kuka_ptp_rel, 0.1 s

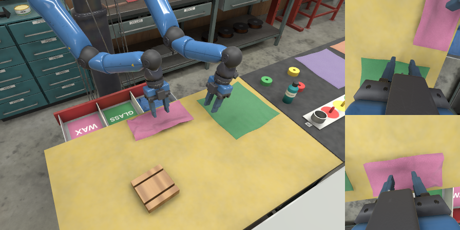R joints -36 26 85 -8 -99 33, 542 80 885, 25 0 -97, 1 -100 0, 48. L joints 12 36 71 16 -108 -94, 627 274 899, 1 -26 -97, -100 -5 0, 38. Torso joints 668. Base. Camera 1144 -189 1564, -60 33 -73, 47 88 0

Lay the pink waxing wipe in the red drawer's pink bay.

R: PTP_REL {A1 0.04, A2 -0.80, A3 -0.27, A4 0.04, A5 1.11, A6 0.13}
L: PTP_REL {A1 -0.05, A2 -0.12, A3 0.33, A4 -0.01, A5 -0.15, A6 0.09}
